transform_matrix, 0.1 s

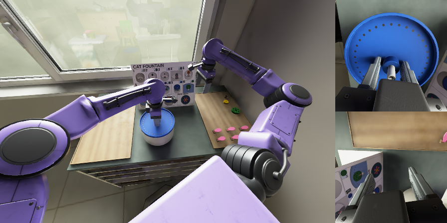R 460 -500 197, 0 0 -100, -97 23 0, 74. L 439 -183 125, 0 0 -100, 87 -50 0, 44. Base. Head -32 50. Camera 115 -42 612, 54 -34 -77, -54 -84 0
right matrix: -0.227 -0.974 0.000 0.460 -0.974 0.227 -0.002 -0.500 0.002 0.000 -1.000 0.197; gripper: 0.074
left matrix: 0.495 0.869 0.000 0.439 0.869 -0.495 0.004 -0.183 0.003 -0.002 -1.000 0.125; gripper: 0.044
base: 0.000 0.000 0.000
head: -0.567 0.874

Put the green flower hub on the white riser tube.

left matrix: 0.495 0.869 0.001 0.439 0.869 -0.495 0.004 -0.183 0.003 -0.001 -1.000 0.157
head: -0.566 0.874
